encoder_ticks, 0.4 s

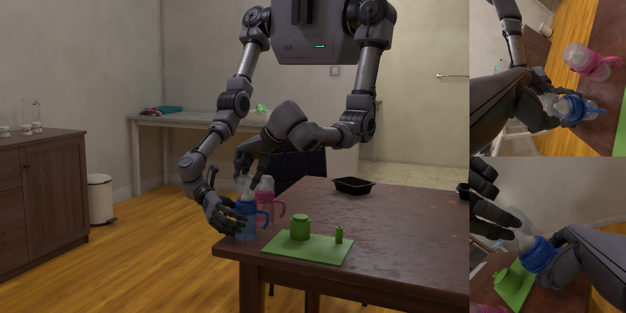R joints 30 -7 31 78 -65 -38, 471 59 62, -40 85 -34, 90 43 0, 52, tips 15 14 124, 24 81 125, 5 82 125, -14 80 122, -34 75 109. L joints 13 1 84 -137 91 65, 469 64 163, 35 -13 -93, 34 94 0, 46, tips 15 -15 124, 23 -76 125, 5 -76 125, -12 -43 56, -28 -40 51. Torso joints 638. Base. Camera 1422 814 475, -75 -63 -19, -64 77 0
2384,1968,2396,2938,1312,1620,52,15,14,124,24,81,125,5,82,125,-14,80,122,-34,75,109,2191,2057,3006,487,3082,2792,46,15,-15,124,23,-76,125,5,-76,125,-12,-43,56,-28,-40,51,638,0,0,2048

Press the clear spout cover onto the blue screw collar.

2381,1968,2402,2936,1312,1622,38,18,43,118,24,66,123,5,72,123,-17,78,121,-34,76,109,2174,2056,3022,481,3067,2778,32,20,-58,110,21,-55,120,5,-53,117,-12,-43,56,-28,-40,51,638,0,0,2048
